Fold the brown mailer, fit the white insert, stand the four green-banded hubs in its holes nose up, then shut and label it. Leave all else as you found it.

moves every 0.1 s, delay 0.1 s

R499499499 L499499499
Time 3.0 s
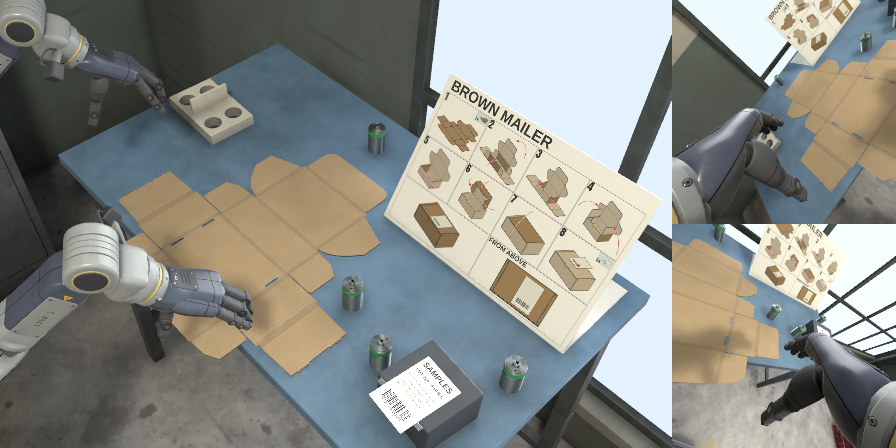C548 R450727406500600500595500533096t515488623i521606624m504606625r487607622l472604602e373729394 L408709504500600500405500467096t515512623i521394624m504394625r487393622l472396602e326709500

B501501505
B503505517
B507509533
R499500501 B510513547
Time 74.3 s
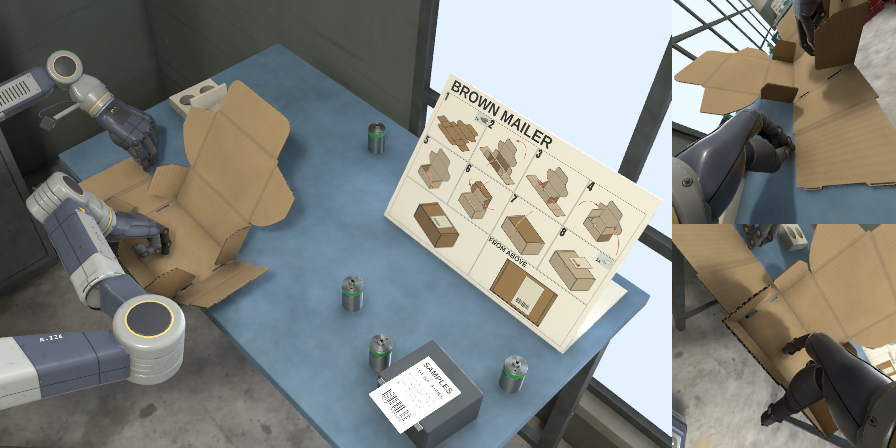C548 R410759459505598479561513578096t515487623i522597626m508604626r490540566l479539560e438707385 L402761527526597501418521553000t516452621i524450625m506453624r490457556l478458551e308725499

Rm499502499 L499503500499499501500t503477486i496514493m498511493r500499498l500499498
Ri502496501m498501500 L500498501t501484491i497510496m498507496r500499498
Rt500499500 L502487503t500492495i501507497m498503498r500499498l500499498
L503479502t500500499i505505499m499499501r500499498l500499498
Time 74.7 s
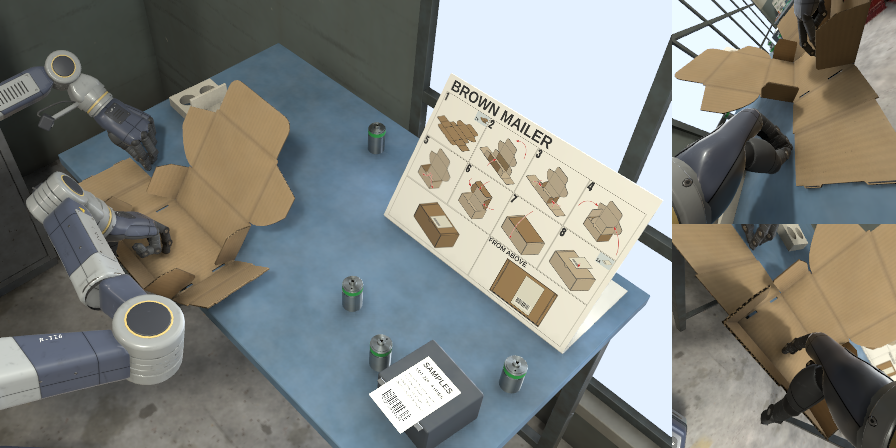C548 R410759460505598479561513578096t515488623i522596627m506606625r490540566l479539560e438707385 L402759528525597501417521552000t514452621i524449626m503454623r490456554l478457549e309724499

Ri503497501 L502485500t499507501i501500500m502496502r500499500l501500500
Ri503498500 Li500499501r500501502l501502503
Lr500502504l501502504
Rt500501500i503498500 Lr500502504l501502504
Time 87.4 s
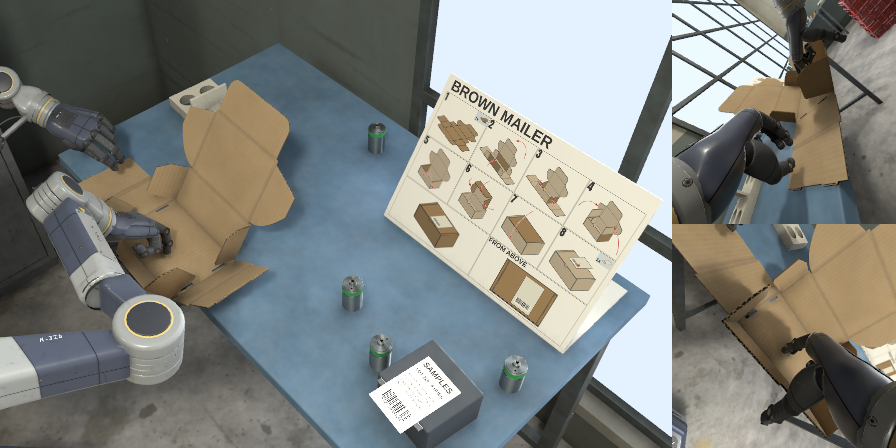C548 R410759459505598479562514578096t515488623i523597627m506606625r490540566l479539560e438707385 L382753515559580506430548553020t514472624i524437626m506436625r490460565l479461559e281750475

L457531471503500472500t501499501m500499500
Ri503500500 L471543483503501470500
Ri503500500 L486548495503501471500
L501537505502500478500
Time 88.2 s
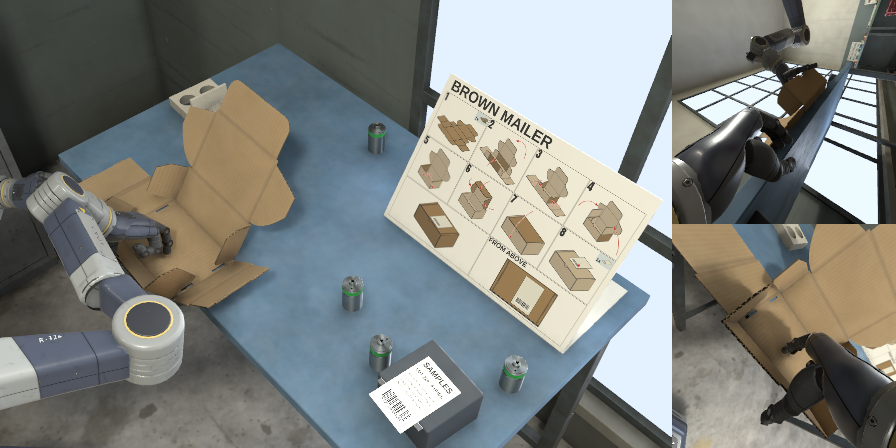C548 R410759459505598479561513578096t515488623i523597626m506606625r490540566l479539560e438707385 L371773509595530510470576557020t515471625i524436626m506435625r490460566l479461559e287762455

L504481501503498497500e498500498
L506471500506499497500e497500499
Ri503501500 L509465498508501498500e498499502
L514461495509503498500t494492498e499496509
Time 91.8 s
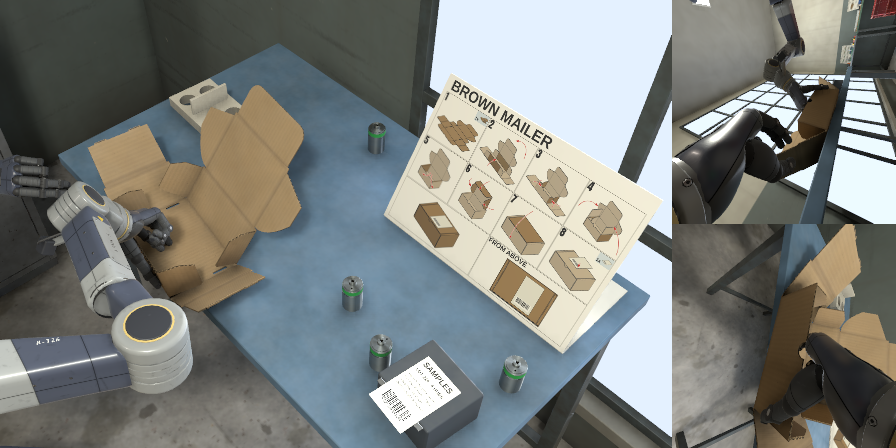C548 R420757459547587484490523597096t516490623i523601626m506606625r490540566l479539560e442698377 L368754502596524514473568568020t515471624i524435625m507435625r490460566l479461559e286764446

Rt494503500
Ri508493501
Rt493503500
hold
Ri507491502
Ri507490502
hold
Ri507490502
Rt493504500
hold
hold
hold
Rt492504500
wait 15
Rt492504500i506490502
hold
hold
hold
hold
hold
hold
hold
Rt493504500
hold
hold
hold
Rt494504500
hold
Rt494503500
hold
hold
hold
hold
Rt495504500
hold
Rt495503500
hold
hold
hold
hold
hold
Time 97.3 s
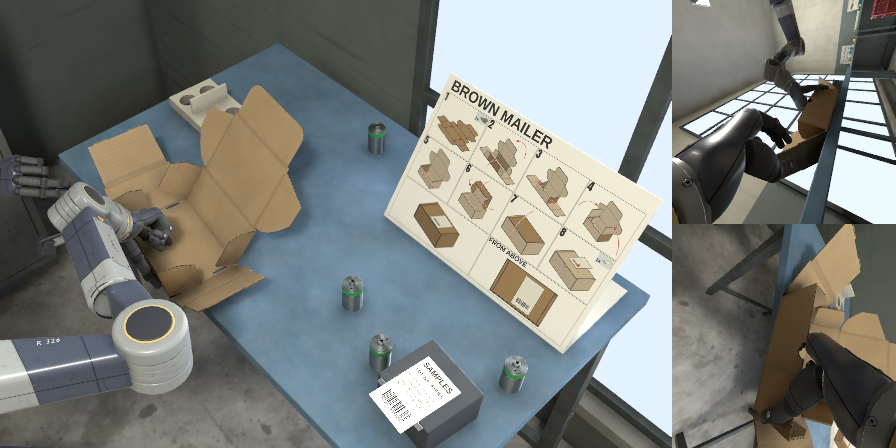C548 R420757459547587484490523597096t516489623i523600626m506606625r490540566l479539560e442698376 L368754502596524514473568568020t515471624i524435625m507435625r490460566l479461559e286764446

hold
hold
hold
hold
Rt495503500
hold
hold
hold
hold
hold
hold
hold
hold
hold
hold
hold
hold
hold
hold
hold
hold
hold
hold
hold
hold
hold
Rt496503500
hold
hold
hold
hold
hold
Rt495503500
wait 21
Rt494503501
hold
hold
hold
hold
hold
hold
hold
Rt495503500
hold
hold
Rt495503500
hold
hold
hold
Rt495503500
hold
hold
hold
hold
hold
hold
hold
L508491494501501504500t500502500i500498500m500498500
L519480489502503508500t500507500i500493500m500493500
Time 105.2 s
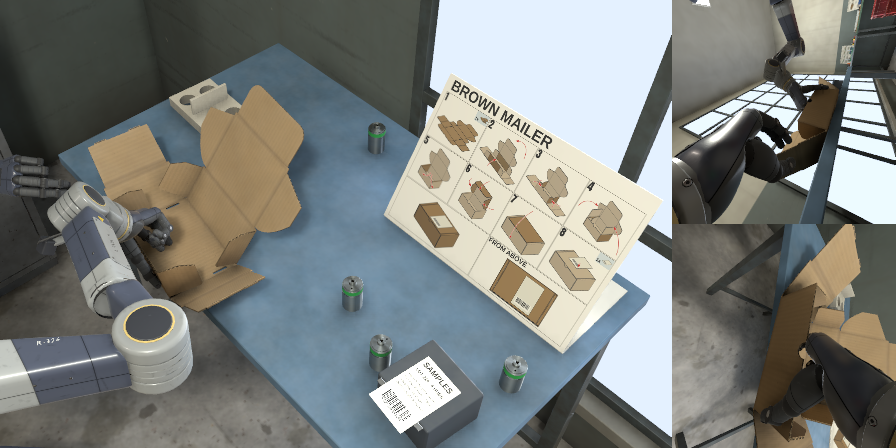C548 R420757459547587484490523597096t517490622i523600626m506606625r490540566l479539560e442698377 L369753501596526513472567569021t515471624i524435625m507435625r490460566l479461559e286764446

L532468487504506515500m500494500
L541462488506508522500
L547467494507509526500
L551476501507509527500e526456580
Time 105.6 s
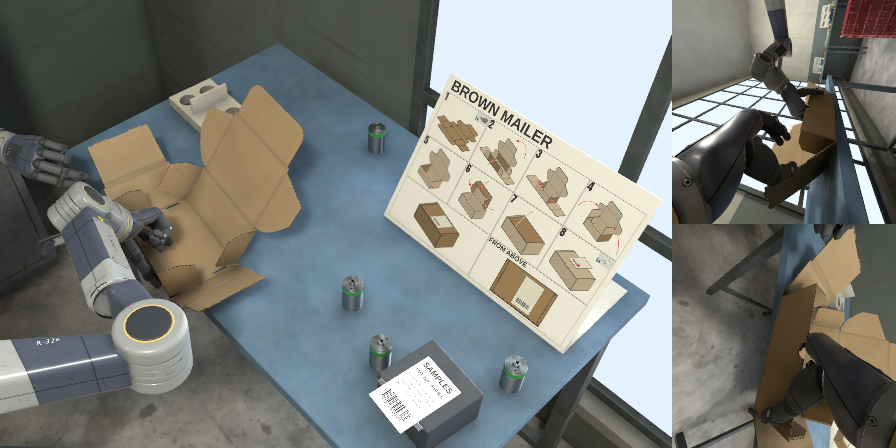C548 R420757459547587484490523597096t517490622i523600626m506606625r490540566l479539560e442698377 L385740497584553506462551577034t514477624i524428625m507429625r490460566l479461559e283755470

Rt496503500 L556484508508509528500e556453569
L561489513508510528500e574446557
L555492515507509526500e571440542
L543494515507508523500
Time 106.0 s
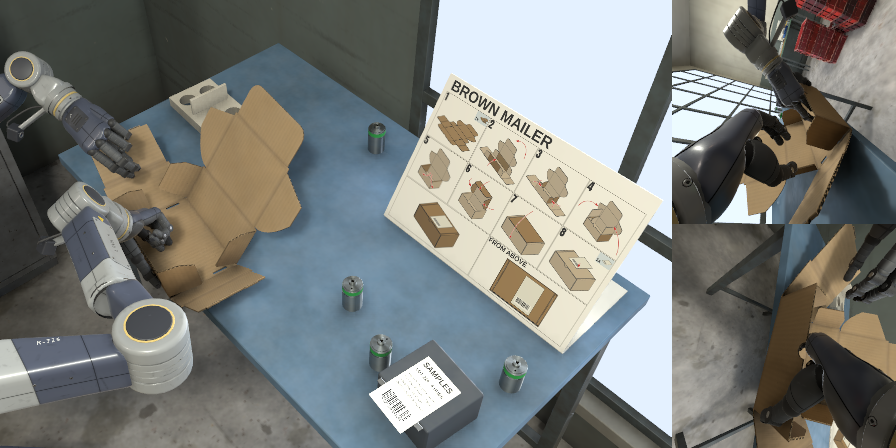C548 R420757459547587484490523597096t517490622i523600626m506606625r490540566l479539560e442698377 L409736501556583503459525588034t514477624i524428625m507429625r490460566l479461559e311731495

L534496515507507521500
L527502512505506518500
L520510509504504514500
Rt495503500 L512513505503502508500
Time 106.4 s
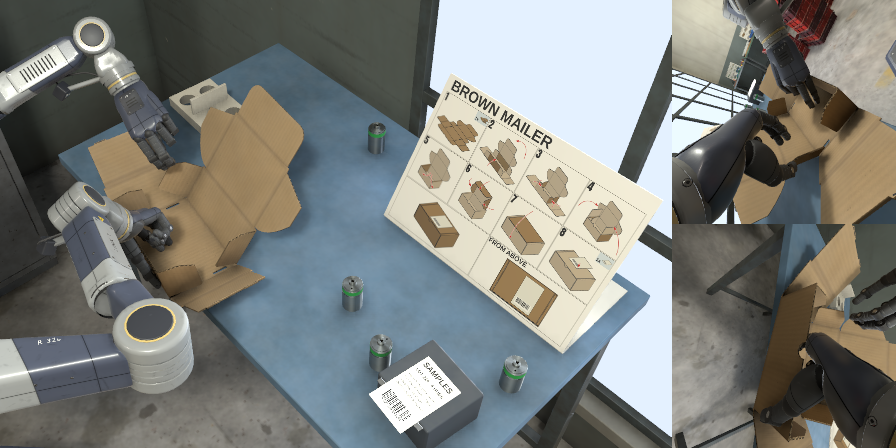C548 R420757459547587484489523597096t517490622i523600626m506606625r490540566l479539560e442698377 L421738507532595505464507593034t514477624i524428625m507429625r490460566l479461559e333710497

L506513502502501503500
L503514501
L503515501
L503510500
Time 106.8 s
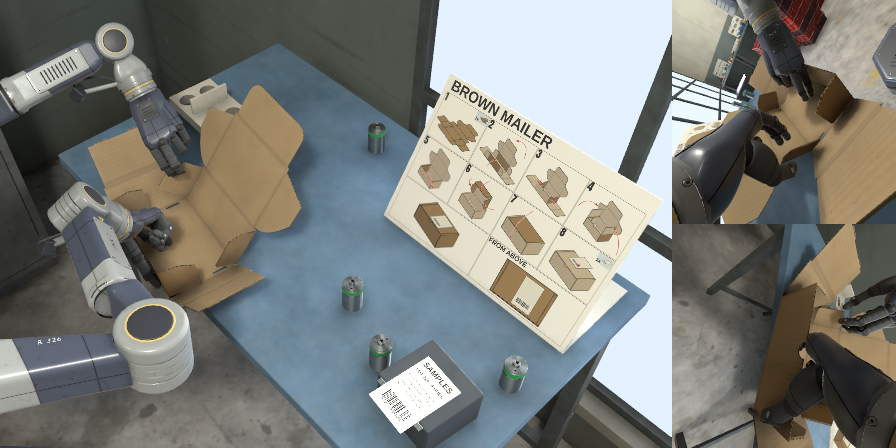C548 R420757459547587484490523597096t517490622i523600626m506606625r490540566l479539560e442698377 L423744508529595507464505593034t514477624i524428625m507429625r490460566l479461559e337710495

hold
hold
hold
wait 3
L501504500t501498500i500502500m500503500
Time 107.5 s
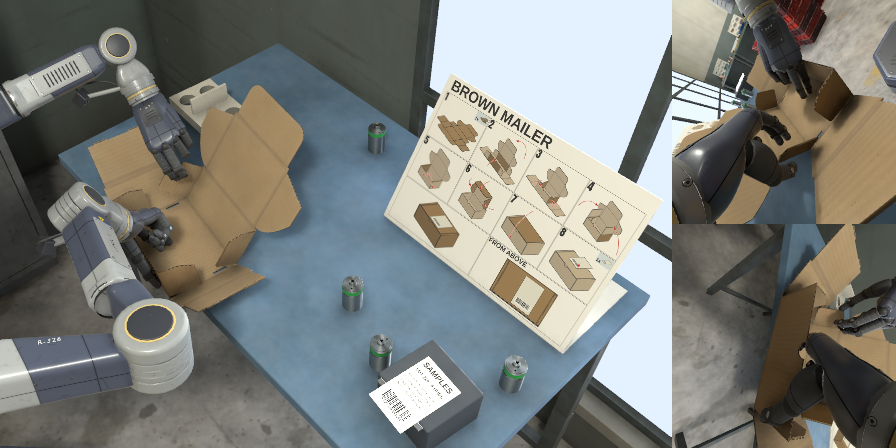C548 R420757459547587484490523597096t517490622i523600626m506606625r490540566l479539560e442698376 L423745508529595507464504593034t514477624i524428625m507429625r490460566l479461559e337710495

L501507501t501495500i500504500m500505500
Rt494503500 L501506500i500504500m500505500
Lt500496500i500504500m500505500
L500501499t500497500i500504500m500505500
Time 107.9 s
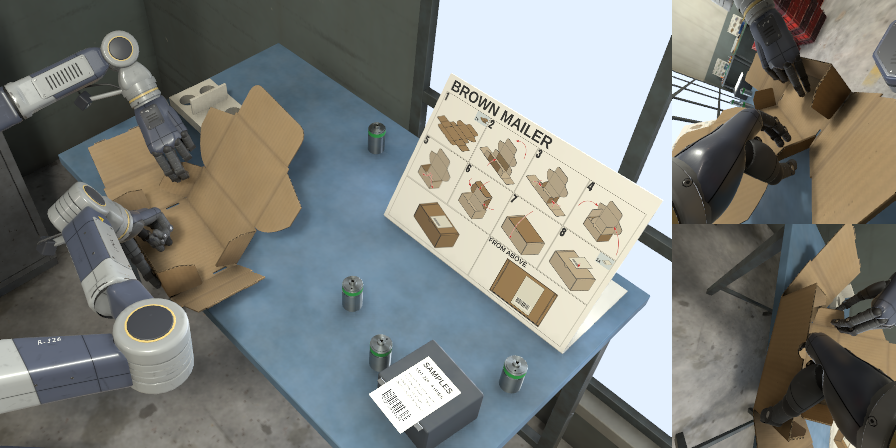C548 R420757459547587484490523597096t517490622i523600626m506606625r490540566l479539560e442698376 L424747508529595507464505593025t515473624i524432625m507434625r490460566l479461559e338711494

Lt500497500i500504500m500505500
L500500500t500497500i500504500m500505500
Lt500496500i500504500m500505500
L500500499499500500500i500504500m500505500
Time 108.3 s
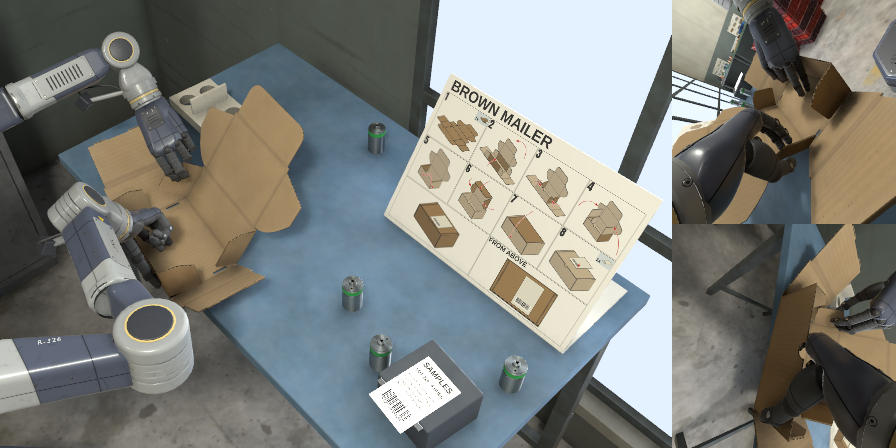C548 R420757459547587484490523597096t517490622i523600626m506606625r490540566l479539560e442698377 L424747508529595507464505593015t515469624i524438625m507441625r490460566l479461559e338711494

Lt500496500i500505500m500505500
Lt499496500i500505500m500506500
Lt499496500i500505500m500506500
Lt500496500i500505500
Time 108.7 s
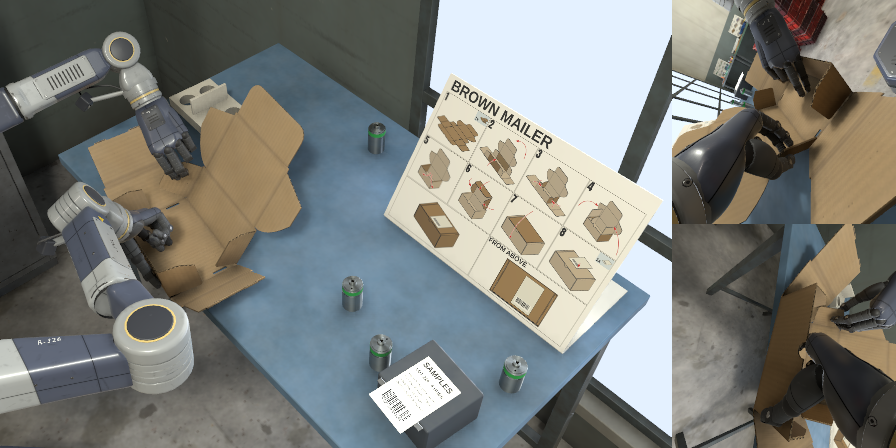C548 R420757459547587484490523597096t517490622i523600626m506606625r490540566l479539560e442698377 L424747508529595506464505593005t515465624i524443625m507446626r490460566l479461559e338710494

Lt500501500i500505500m500501499
Lt501493498i499503499m499505498
Lt503477490i498509495m498513493r500499498l500500498
Lt505463481i496515491m498519488r500500497l501500497
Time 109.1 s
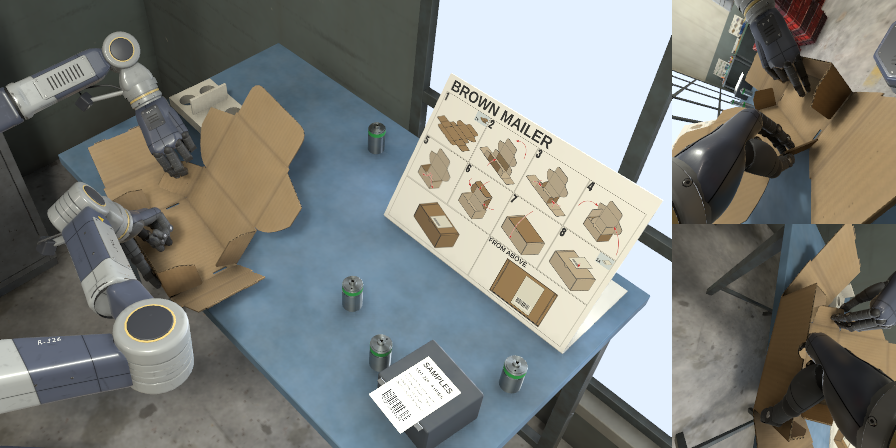C548 R420757459547587484490523597096t517490622i523600626m506606625r490540566l479539560e442698377 L424747508529595506464505593001t515464624i523448625m506448626r490460566l479461559e338710494

Lt506461478i496517491m499522486r500500497
Lt506463479r500500497l501499497
Lr500500497
Lr500500497l500500498
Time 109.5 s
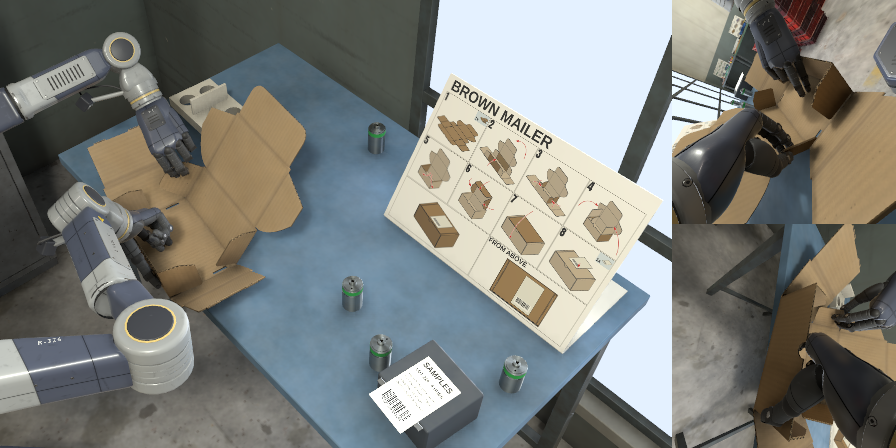C548 R420757459547587484490523597096t516490622i523600626m506606625r490540566l479539560e442698376 L424747508530595506464506593000t515461623i523449624m506448626r490460562l479460555e338711494

Lr500500497l500500498
hold
L499499501t505464479r500499498l500499498
hold
hold
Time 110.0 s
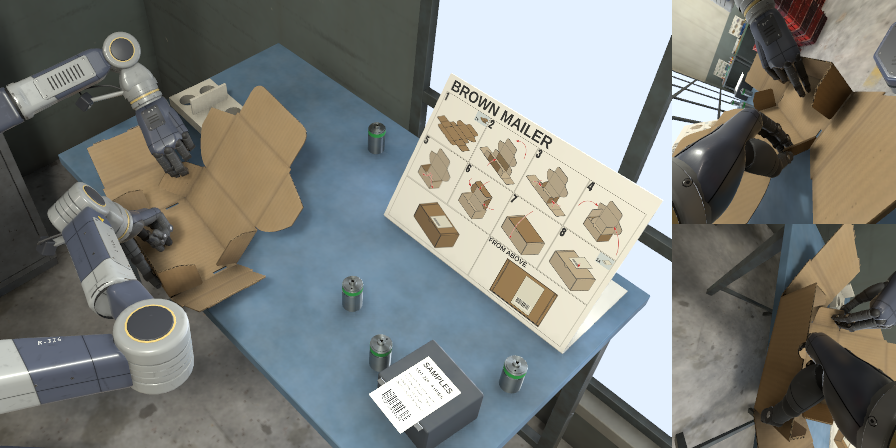C548 R420757459547587485489523597096t516490622i523600626m506606625r490540566l479539560e442698376 L424747508529595505464506593000t515461623i523448624m506449626r491459558l479460552e338710494

Lr499499498l500499499
hold
hold
Lr500498499
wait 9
Lt504464480m498522486
hold
hold
hold
hold
hold
hold
hold
L498499498503497499500
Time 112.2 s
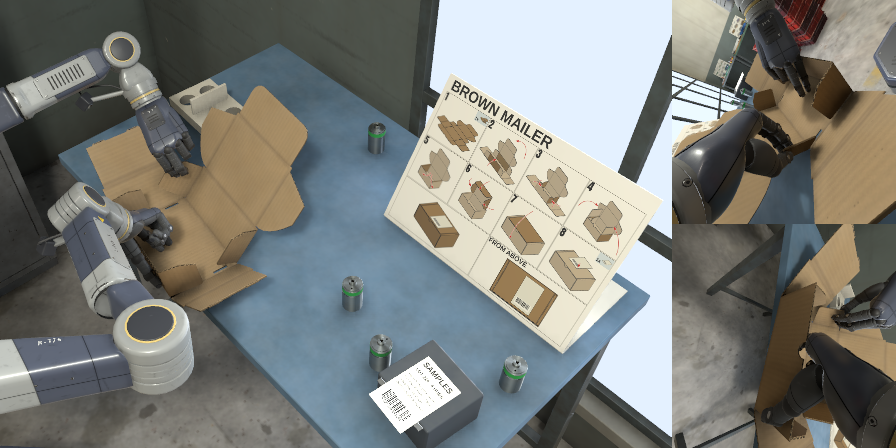C548 R420757459547587485489523597096t516490622i523600626m506606625r490540566l479539560e442698376 L424747508530595506464505593000t515461623i523448624m506449626r490457556l478459551e338710494

L497499495505495498500
L495500492507494497500
L494500491507492496500e475516507
L494501490507491496500
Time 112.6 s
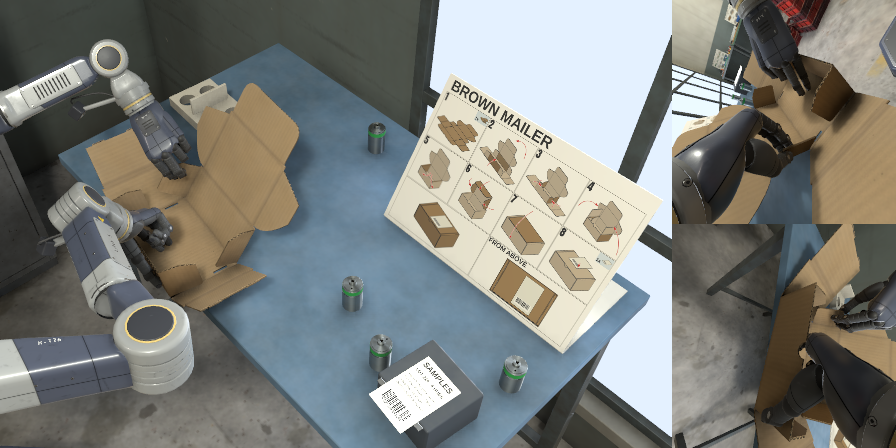C548 R420757459547587485489523597096t516490622i523600626m506606625r490540566l479539560e442698376 L422747506533593517456499590000t515461623i523449624m506449626r490457556l478459551e329717497

L494501489507491495500
L494502489507490494500
L494503490506490493500
L494503491504493492500
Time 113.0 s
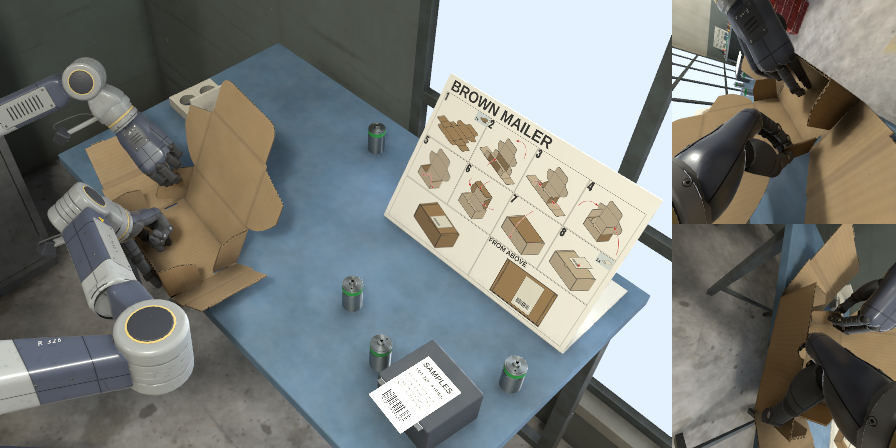C548 R420757459547587485489523597096t515491622i523600626m506606625r490540566l479539560e443698376 L420748502537587532443495582000t515461623i523449624m506449626r490457556l478459551e318726496

Rt496502500 L493504492503497492500t503465480m498522485
L492505494502500493500
L493505496502502493500
L495505497503502492500
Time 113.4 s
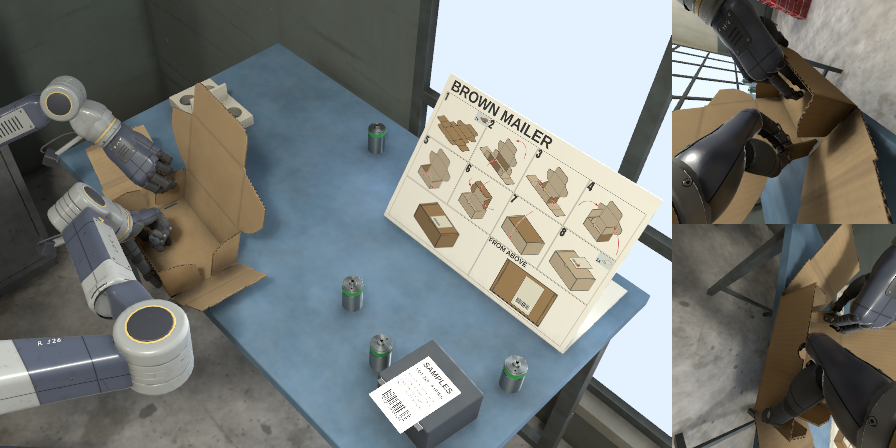C548 R420757459547587485489523597096t515490622i523600626m506606625r490540566l479539560e443698376 L418749500547581536442499581000t514460623i523449624m506449625r490457556l478459551e311733493

R501508496 L497506498504500491500
R504508497494498500500 L498508499507499489500
R507508499494496500500i505491502 L500508501510498487500
R511509500495495499500 L504507503507496492500
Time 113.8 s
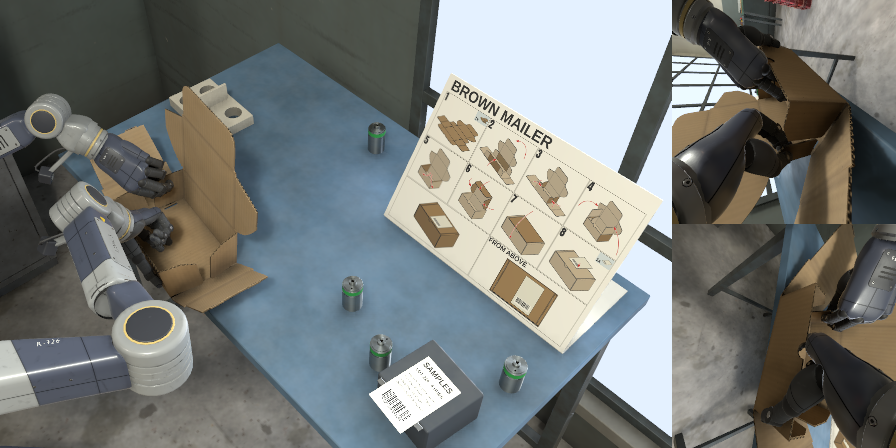C548 R421757459546587485487523596096t517490622i524599626m506606625r490540566l479539560e443698376 L417750499560567544441500581000t514460623i522449624m506449625r490457556l478459551e304743487

R514509501495495499500 L507506505502495498500
R516509503495494499500 L508505506500495500500
R516509503495494499500 L508506507500495501500
R515509502495495499500i503493501 L508506507500495501500
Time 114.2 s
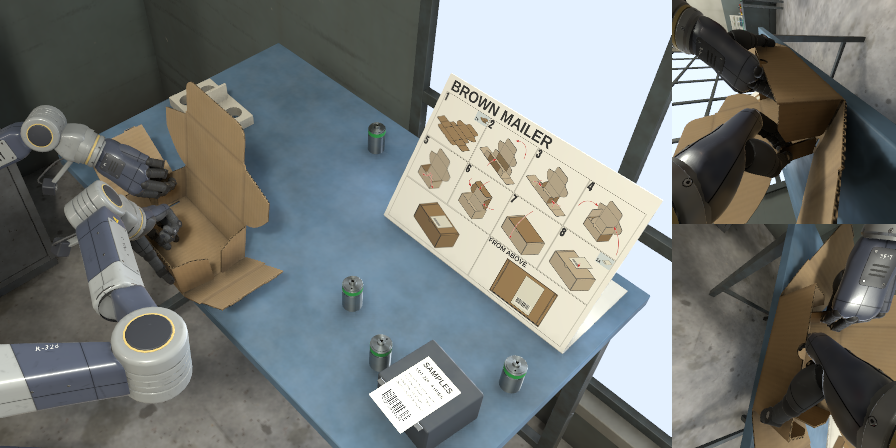C548 R426757461547587489480523595096t517490622i525598626m506606625r490540566l479539560e443698374 L419750501559564550435500576000t514460623i522449624m506449625r490457556l478459551e305744486

R513509502495496498500i503494501 L507506507500496500500
R510509501495497498500 L506506505500497500500
R508509500i502494501 L504507504501498500500
R505509498495499499500 L502509503507499494500e491510491
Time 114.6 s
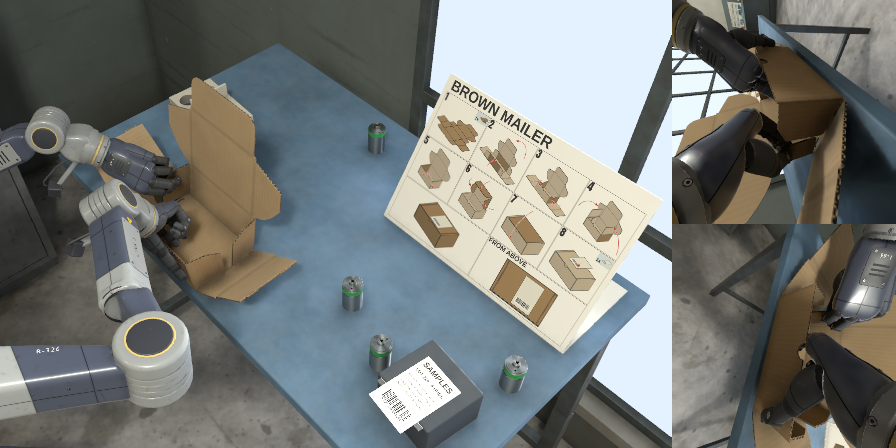C548 R430757463548587491476523594096t516490622i524599626m506606625r490540566l479539560e443699373 L421750502558562553432501573000t514460623i522449624m506449625r490457556l478459551e306744486

L501512502513500487500
L500513501515500485500
Ri503493502 L501512502514499487500
R500508497495503500500e498496508 L502509503509499492500
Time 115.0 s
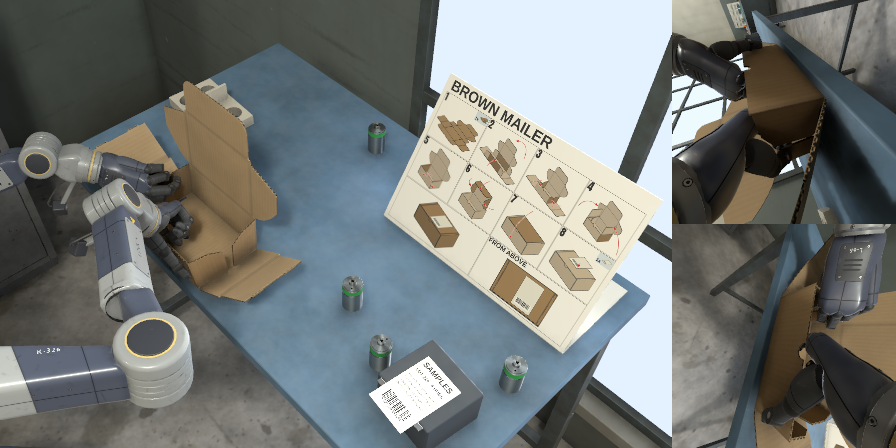C548 R430757463548587491476523594096t515491622i523599626m506606625r490540566l479539560e443699373 L421751502567539563432501573000t513460623i522449624m506449626r490457556l478459551e299753476

R499508498496507501500i503492502e498498508 L502508503i497516492m498523484
R497508498497512502500e497501510 Lt507463478m498521486
R496507497497517504500t500499501i504494501e497502510
R496507497498519505500t503497501i504496501e496502512
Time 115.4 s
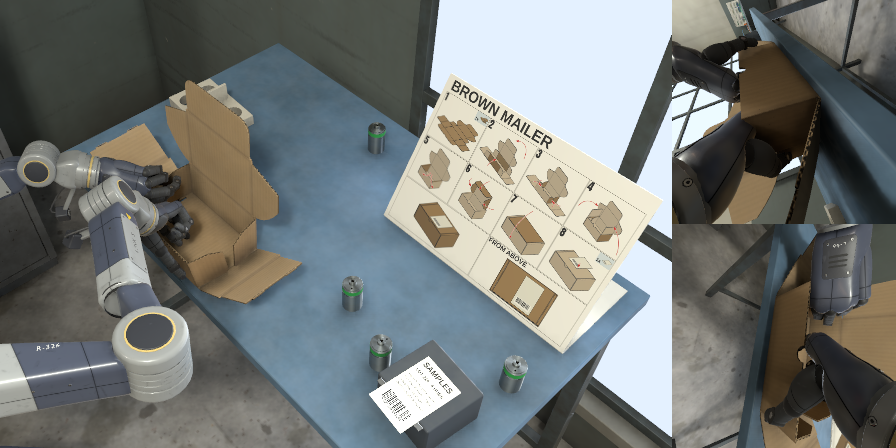C548 R428757463541590484491522597095t512492622i523598627m506606625r490540566l479539560e443699375 L421751502567538563431501573000t513460623i521449624m506448626r490457556l478459551e299753475

R495506497498519505500t503496501
R494504498499519505500i503498500
R493502499500519505500i502498500
R493499499500518505500i502499500
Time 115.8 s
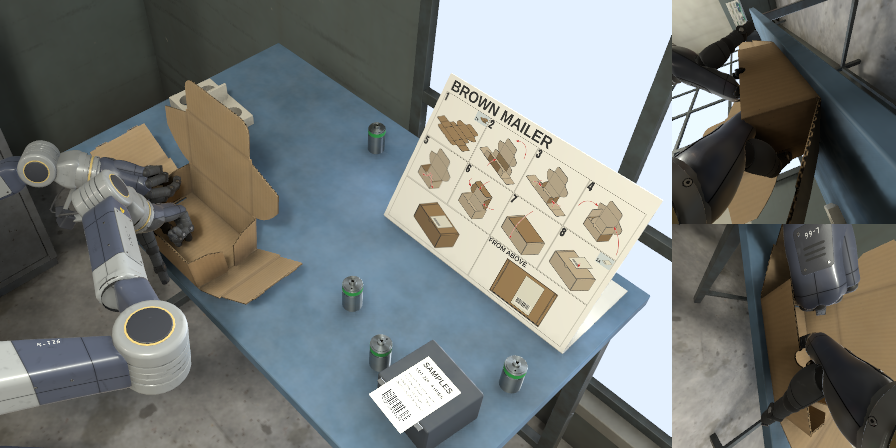C548 R425758462528593476518519596096t515488623i525597626m506606625r490540566l479539560e441700379 L421751502567538563431501573000t513460623i521449624m506448626r490457556l478459551e299753475

R493496499501518505500i501500500
R492490501502519504500i500502500e497496509
R492485502502518504500i498507498e497492510
R494485502502514503500i498507498
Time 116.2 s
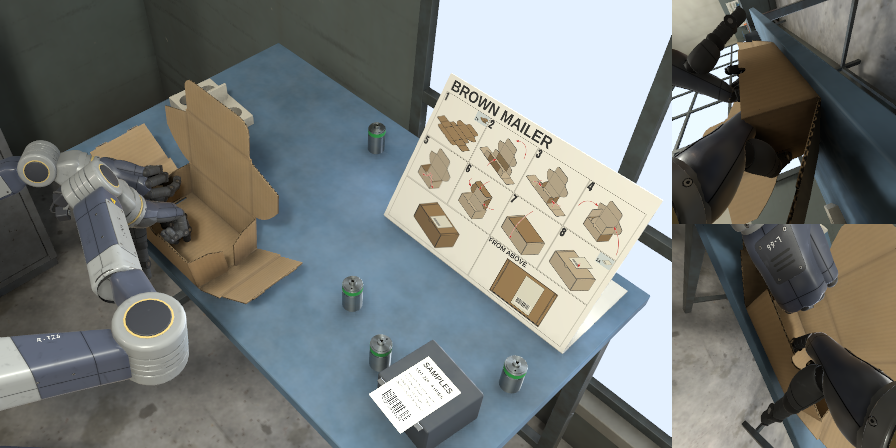C548 R422754462514595473542519589096t515488623i526600626m506606625r490540566l479539560e440699382 L421751502567538563431501573000t513460623i521449624m506448626r490457556l478459551e299753475

R496488502502510502500i498505498
R498493501501506501500
hold
hold
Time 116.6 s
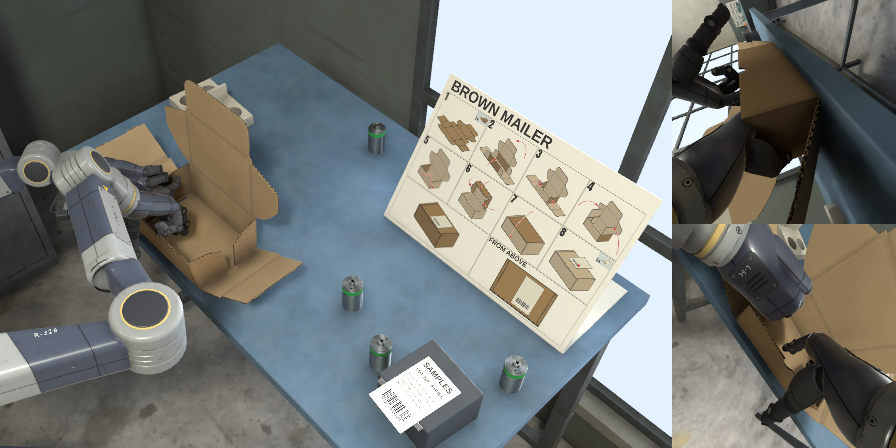C548 R420750463509596474551518584096t515488623i523601626m506606625r490540566l479539560e440698384 L421751502567538563431501573000t513460623i521449624m506448626r490457556l478459551e299753475

hold
hold
hold
R501501500
hold
hold
R500500501
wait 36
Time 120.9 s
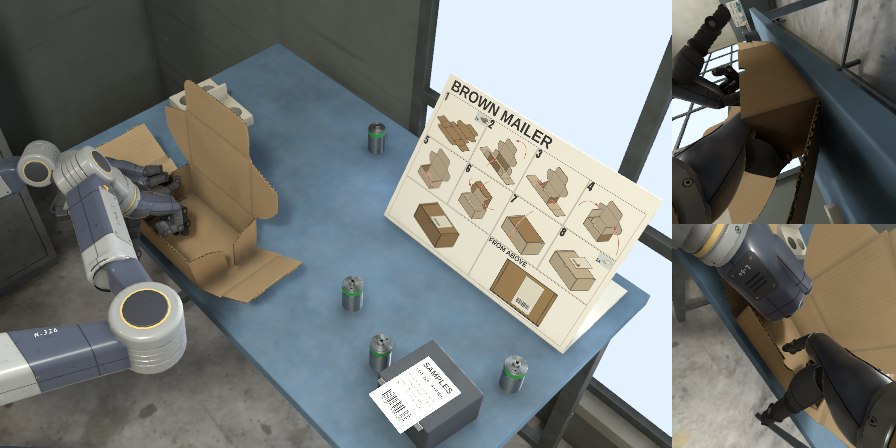C548 R420751463509596474551518584096t515488623i523601626m506606625r490540566l479539560e440698384 L421751502567538563431501573000t513460623i521449624m506448626r490457556l478459551e299753475

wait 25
Re501485500
Re502474499
Re500472500
Rt500502501i500502500m500499500e498469502
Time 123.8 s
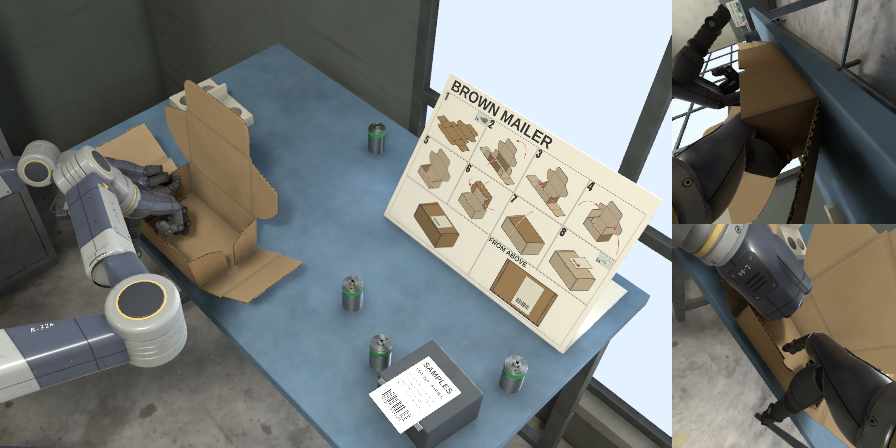C548 R420751463509596474551518584096t515488623i523601626m506606625r490540566l479539560e440690384 L421751502567538563431501573000t513460623i521449624m506448626r490457556l478459551e299753475

R500496500t500514502i500494500m500491500e498474500
R500489500t500516501i500491500m500488500
R500481500t500512501i500490500m500489500
R501473500i500490500m500488500
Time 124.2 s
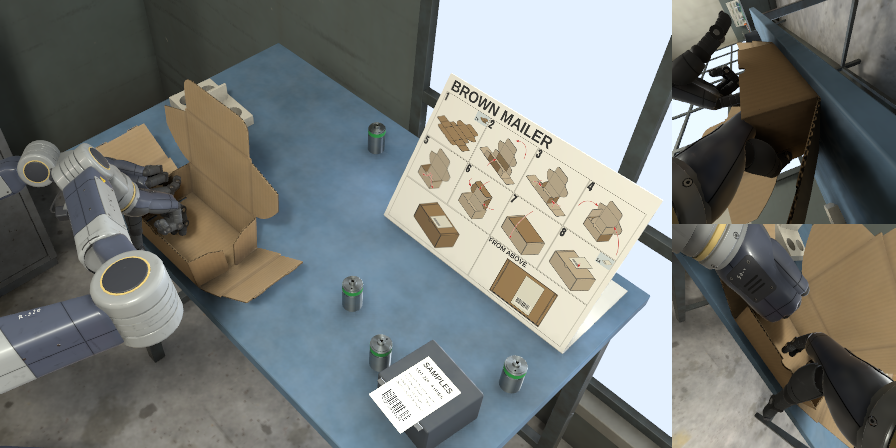C548 R420746463509596474551518584076t515502626i523592626m506595625r490540566l479539560e439682384 L421751502567538563431501573000t513460623i521449624m506448626r490457556l478459551e299753475

R501472498501497499500i500497500m500495500
R502476495503492496500t500501498i500497500m500495500e503484486
R507485487506484491500t500495499i500501499
R513495475510477487500t501508500i500494499m500492499r500501498l500501498
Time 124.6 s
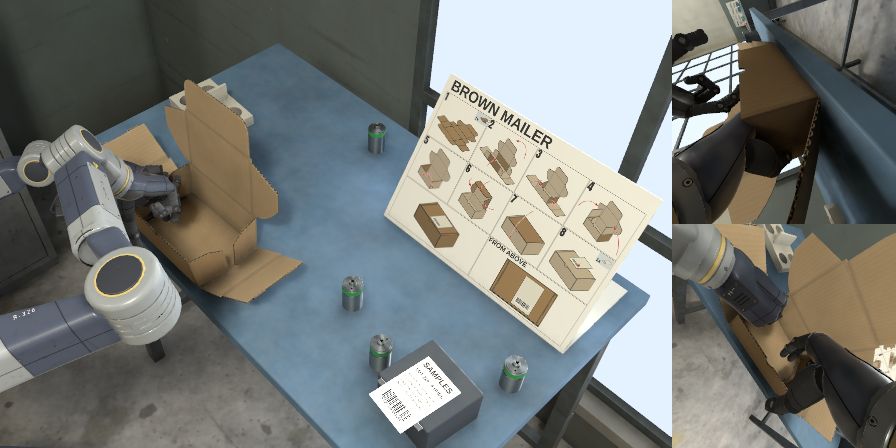C548 R422736460519596481540510591069t515504625i523587626m506588626r490540566l479539560e441676377 L421751502567538563431501573000t513460623i521449624m506448626r490457556l478459551e299753475

R519503462512473486500t500502500i500498500m500498500r500501500l500501500
R523508452512471485500e509509411
R526510448512472485500t500503500i500498500m500499500r500500501e495505401
R527513447511472485500t501519498i500490499m500491498r500500498l500500498e480504397
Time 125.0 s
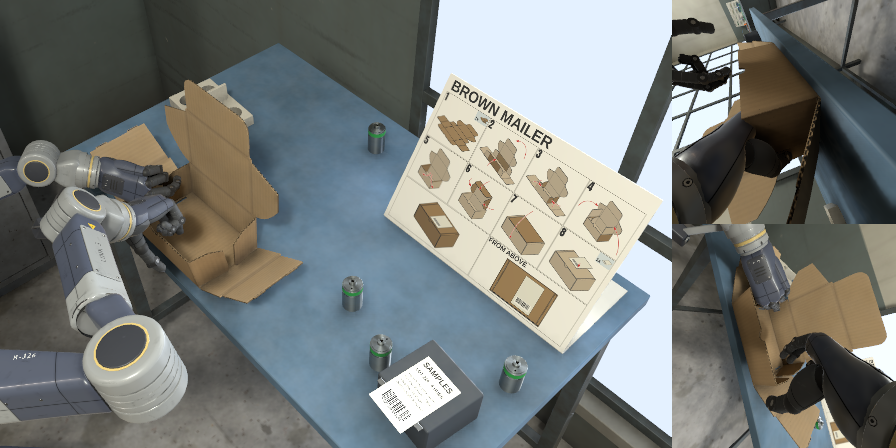C548 R433738442543590512499488599063t515507625i523585625m506585625r490541566l479540560e444678340 L421751502567538563431501573000t513460623i521449624m506448626r490457556l478459551e299753475

R529516450510473486500t500502500i500499500m500499500r500499500l500499500e468503410
R531519458510476487500t500496499i500504500m500504500e467495435
R534521464511477488500t499490500m500506501e473488461
R538525469511476487500e485497480
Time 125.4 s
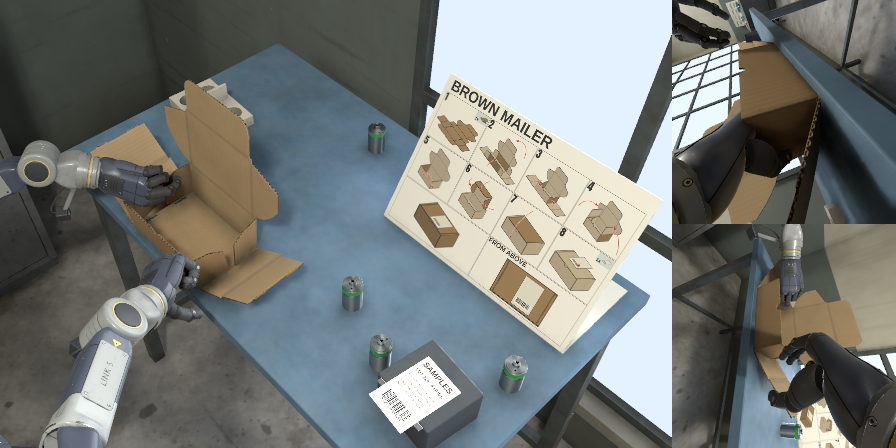C548 R445744425550577540462478590058t515511624i523584625m506584625r490540566l479539560e430677310 L421751502567538563431501573000t513460623i521449624m506448626r490457556l478459551e299753475

R542529474511475486500e498514493
R539530483510474487500e510526507
R535525494509476488500
R528515506506483491500
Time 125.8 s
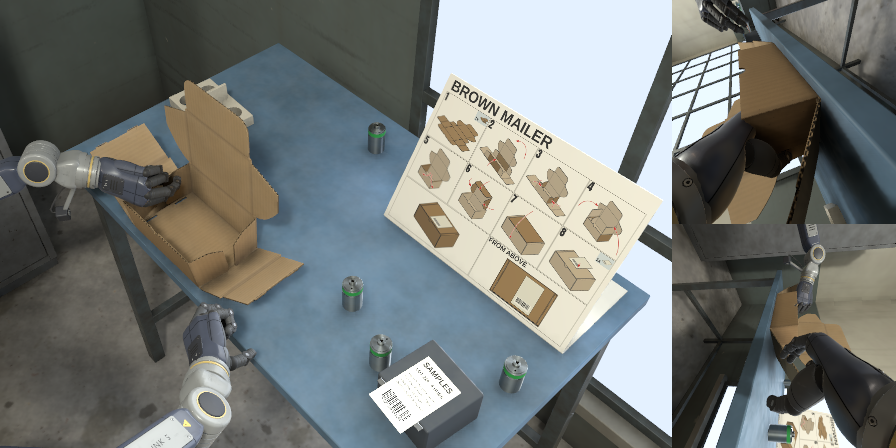C548 R462756416543558569428477565062t515508624i523585625m506585625r490540566l479539560e433687312 L421751502567538563431501573000t513460623i521449624m506448626r490457556l478459551e299753475

R522506514503491495500
R515501515
R510499512
R505497509502499502500
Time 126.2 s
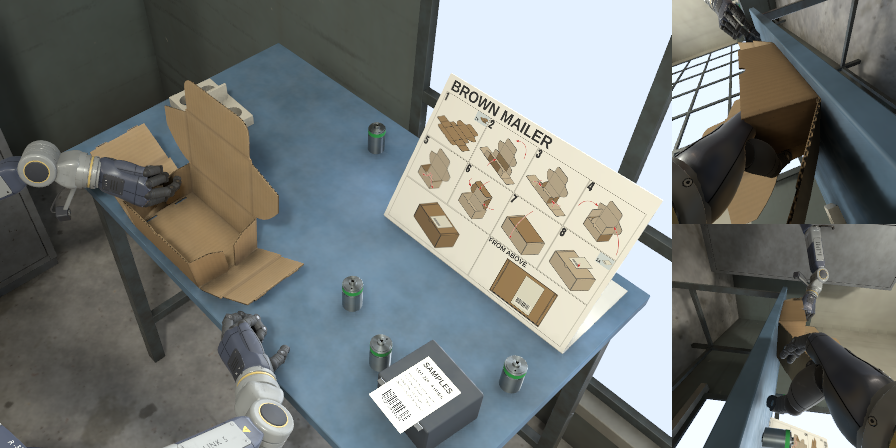C548 R470758421538552577419479554062t515508624i523585625m506585625r490540566l479539560e438691319 L421751502567538563431501573000t513460623i521449624m506448626r490457556l478459551e299753475

R500495507504498505500
R497491508507496508500
R495488512510495510500
R493487515511495512500
